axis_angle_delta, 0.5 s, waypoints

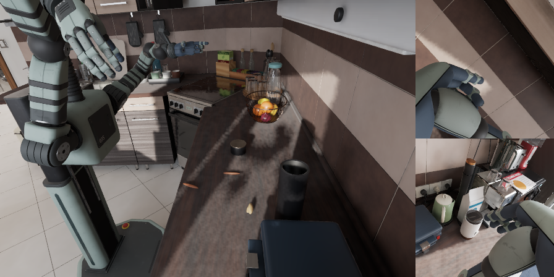R 433 -344 1358, 44 15 -88, 34 -94 1, 81, tips 13 -10 103, 18 89 104, 3 90 105, -11 90 102. L 476 239 1301, 56 -81 17, -83 -55 9, 69, tips 13 10 103, 14 -89 104, 4 -54 94, -11 -55 98. Camera 642 -738 1431, -13 86 -50, 99 11 -7

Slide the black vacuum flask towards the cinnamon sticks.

right position: 0.0 0.0 0.0; rotation: 0.61 -0.79 -0.05 0.1
left position: 0.1 0.0 0.0; rotation: 0.40 -0.92 -0.02 0.1; gripper: 6.1; thumb: 0.0 0.0 0.0; index: -0.1 0.0 0.0; middle: 0.2 1.7 -3.1; ring: 0.2 2.2 -4.2
